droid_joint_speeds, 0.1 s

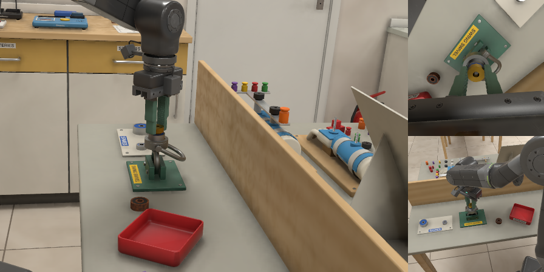R joints 15 28 85 0 67 86, 502 -181 115, 0 0 -100, 98 -19 0, 27. Torso joints 324. Camera -522 -662 493, 89 32 -33, 36 -93 7

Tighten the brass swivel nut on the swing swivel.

[-0.01, 0.00, 0.00, 0.00, -0.01, 2.07, 1.00, 0.000]
